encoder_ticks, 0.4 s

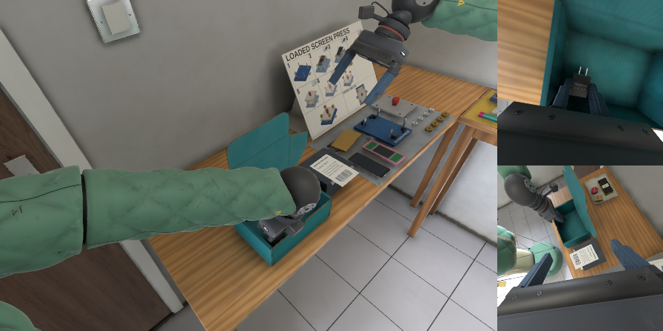R joints 120 63 -96 112 -46 71 -37, 662 -221 312, 3 64 -77, 100 -6 0, 110. L joints 126 31 -120 133 -90 67 108, 573 50 54, 27 5 -96, 19 -98 0, 32. Torso joints 459. Base. Camera 247 251 639, 67 -30 -68, -48 -87 -9
3417,2760,954,3322,1524,2857,1629,110,3485,2396,677,3561,1024,2809,3278,32,459,0,0,2048

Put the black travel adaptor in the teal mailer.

3416,2761,954,3323,1523,2856,1629,110,3462,2388,658,3566,979,2794,3305,47,459,0,0,2048
